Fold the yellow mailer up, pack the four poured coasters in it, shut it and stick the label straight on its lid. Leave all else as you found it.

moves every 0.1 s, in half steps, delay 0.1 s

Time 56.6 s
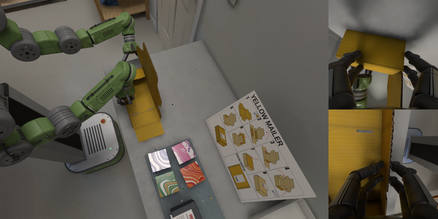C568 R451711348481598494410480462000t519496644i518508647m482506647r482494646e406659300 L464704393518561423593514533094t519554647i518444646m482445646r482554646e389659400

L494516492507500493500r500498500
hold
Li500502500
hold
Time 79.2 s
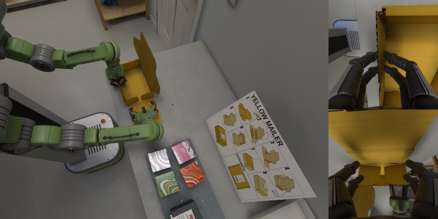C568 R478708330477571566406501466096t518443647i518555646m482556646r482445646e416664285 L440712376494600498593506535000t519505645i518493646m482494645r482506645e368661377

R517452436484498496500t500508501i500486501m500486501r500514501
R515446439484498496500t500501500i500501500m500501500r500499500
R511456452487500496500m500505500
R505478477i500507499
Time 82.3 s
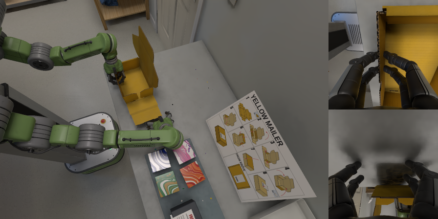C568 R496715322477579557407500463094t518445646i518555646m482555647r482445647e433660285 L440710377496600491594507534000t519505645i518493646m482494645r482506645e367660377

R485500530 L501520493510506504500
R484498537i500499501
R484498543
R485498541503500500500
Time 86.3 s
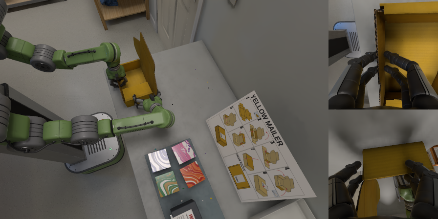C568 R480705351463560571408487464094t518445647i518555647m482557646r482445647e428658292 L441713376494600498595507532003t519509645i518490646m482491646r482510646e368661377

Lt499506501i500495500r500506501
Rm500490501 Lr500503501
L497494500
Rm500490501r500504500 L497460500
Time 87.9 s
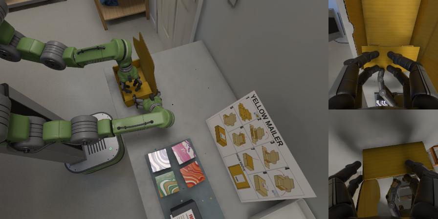C568 R480705351463561571408487464094t518445647i518555647m482557647r482445646e428658292 L463699359505599485594500535016t518516646i518484646m482484646r482516647e384655375

Rm500486501 L496540507489500495500
L496546507487500496500m500500501
R497506503500500494500m500487501 L494554506489500497500r500502501
R497502500504502504500i500499500m500494500e503510497 L500540500487500496500e492512503
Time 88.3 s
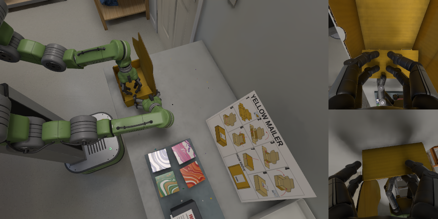C568 R480706351464561570408488464095t518445647i518556646m482547647r482445647e427658292 L463706360509597476594500534016t518516646i518484646m482485646r482514646e381661377

R496500496512502514500m500497500 L499532496487500496500m500499501r500503501
R497498494514504520500m500500501 L497526494486500495500
R498496493514504520500i500498501m500503500 L498522493487500493500
R499496496510502513500m500507500 L500512489489498495500r500502501
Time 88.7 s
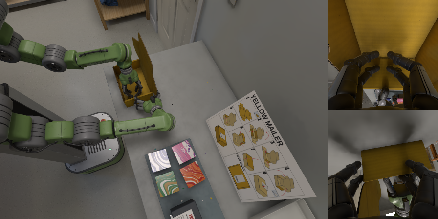C568 R480705350459551575409480464095t518445647i518556646m482545648r482447647e431658291 L463713359512594467594500534016t518516646i518484646m482485646r482516646e378663378

Rm500508499r500502500 L500502483491498497500r500500501
Rm500507499r500501499 L502496477494500497500m500498501
L505494474r500499500
Ri500496501r500498499 L508492472
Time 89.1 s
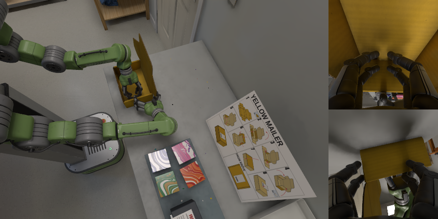C568 R480705349456548576410478462097t518445647i518558646m482553647r482448647e433657290 L463714357514592462594500534016t518516646i518484646m482485646r482516647e378664378

Ri500494502r500497500 L509490473m500498501
Ri500493502 L508492480
R493502507500506500500i500492502
Ri500492501 L501504493
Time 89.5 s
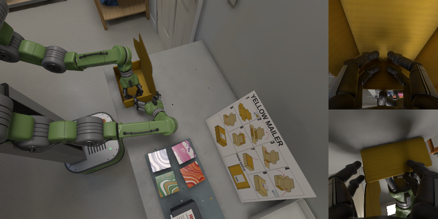C568 R480705349456547576410478462097t518445647i518558646m482554647r482446647e433657290 L465713353514592462594500534016t518516646i518484646m482483647r482516647e379663377

L500510494
Ri500493502 L500508494
R499498507 L500504497500498500500
R501498504501502501500 L494494509504498501500
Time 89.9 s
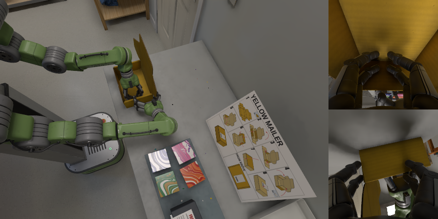C568 R480705349456548576410478462094t518445646i518555646m482554647r482445647e433657290 L465714353514591462594500534016t518516646i518484646m482485646r482516647e379664377

R503500497 L490482521509500503500
R505502483501500496500 L496462521517500505500
R509504470503500489500i500502499 L507444513524500510500m500501500
R511504466504500487500i500504499e500502492 L514434505528500511500e548464485
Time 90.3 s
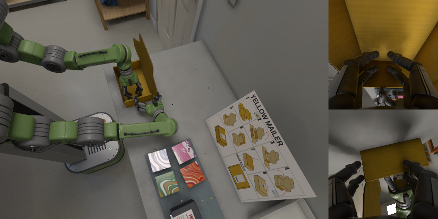C568 R481705347456547577410480461089t518445646i518550648m482554647r482445647e434657289 L464709357511595470594500535016t518516646i518484646m482483647r482516647e382660376

R511506466504498487500i500504499e503500486 L516438501528500511500
R511504466504498487500i500503499e504502487 L521452484531500511500
R511504469503498489500 L525470468531500511500
R505502480501500493500 L517494474520500508500
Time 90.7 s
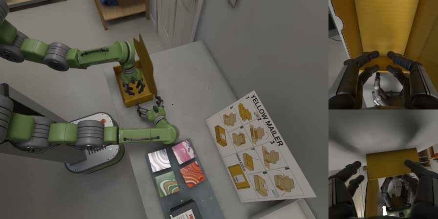C568 R484707339460549578409489460094t518445646i518554647m482554647r482445647e434658286 L468698356504600491594500535016t518516646i518484646m482484647r482516647e393651371

L506510491
L496520501
L494520503
L494522503
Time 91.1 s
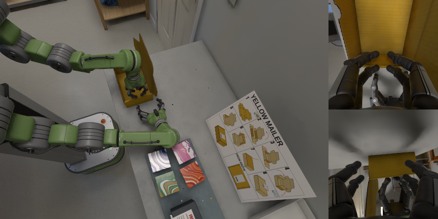C568 R485707338461549578409491460094t518445646i518555646m482554647r482445647e434658286 L470699354502600497594500535016t518516646i518484646m482484646r482516647e394651369

hold
hold
R499500496 L494512503
R484500479 L485474510501500501500
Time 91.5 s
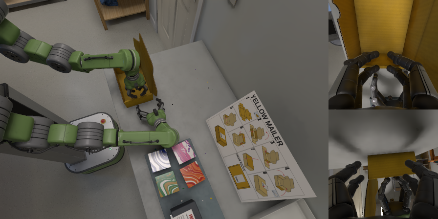C568 R484707338461549578409491460094t518445646i518555646m482554647r482445647e434658286 L470699354502600496594499535016t518516646i518484646m482484646r482516646e394651370

R467498459 L471438524500500500500
R451492455 L460438559494500497500
R444486463499498499500 L449470593490500496500
R456478474491498494500 L448492611487500496500
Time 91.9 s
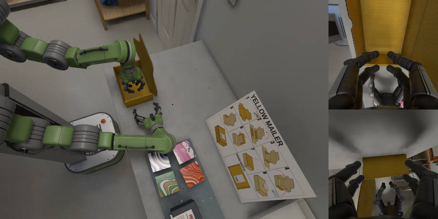C568 R478706330462549578408492461094t518445646i518555646m482555647r482445647e424659283 L464690362503600494594499535016t518516646i518484646m482484647r482516647e386649375

R471470481481500490500 L449498615486500497500
R488466486479502488500 L452500615484500496500
R498466490477502486500 L451500614483500495500e464510535
R503466491477500486500 L449498613479500493500e471510536
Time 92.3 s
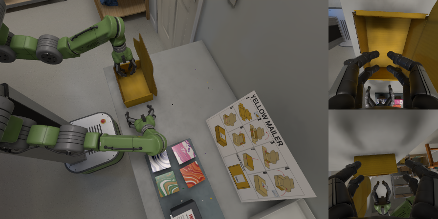C568 R473701326467562572407494463094t518445646i518555646m482555647r482445647e416657283 L454690386507598482594500535016t518516646i518484646m482484647r482516647e377651383

R503466491477500486500 L449498613476500490500
R503466491477500486500 L449502613473500491500
R503466491477502486500 L448502614473500491500
R503466491477502486500 L449500613473500491500
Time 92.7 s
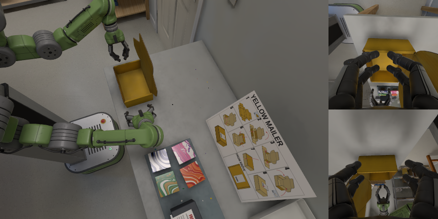C568 R474694323475576560407498464094t518445646i518555646m482555647r482445647e412653285 L444690409513592464594500535016t518516646i518484646m482484647r482516647e373650391

R503468491479502488500 L454500605476500490500
R501480493486500492500 L470500566484500493500
L488498521
hold
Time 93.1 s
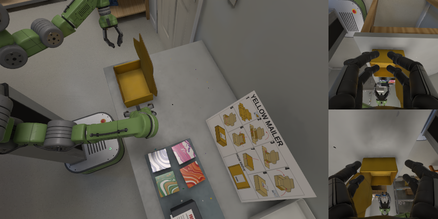C568 R475689322482585550406500466094t518445646i518555646m482555647r482445647e411652285 L436690427519584450594500535016t518516646i518484646m482484647r482516647e374646400

L500498494
R499498499
hold
hold
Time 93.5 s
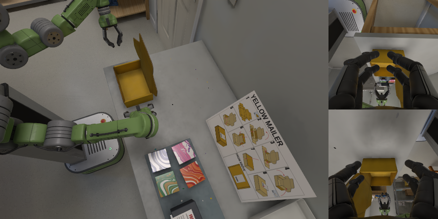C568 R475689321482585550406500465094t518445646i518555646m482555647r482445647e411651286 L436689426519585450594500535016t518516646i518484646m482484647r482516647e374646400

L499500499
hold
hold
hold
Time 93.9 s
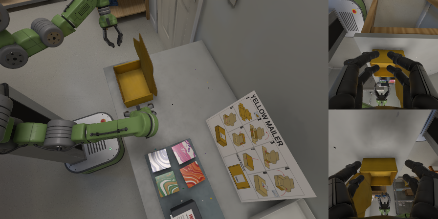C568 R475689322482585550406500465094t518445646i518555646m482555647r482445647e411651286 L436690426519585451594500535016t518516646i518484646m482484647r482516647e374646400

L521504467504502501500
L541510437509502503500
L551512421510502504500
L551516424510502504500e512516470
